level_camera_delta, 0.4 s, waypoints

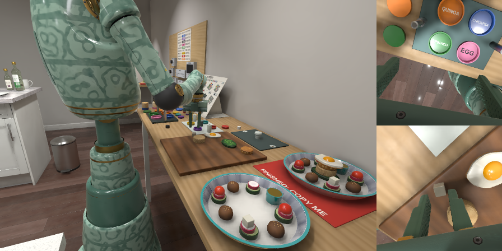R 37 284 856, -1 100 1, 99 1 -13, 27. L -230 166 1242, 0 100 0, 44 0 -90, 110. Base. Camera 357, 1 32 95, 100 -2 0

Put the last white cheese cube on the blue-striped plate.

R500539499500500500500 L500500500 B500500500
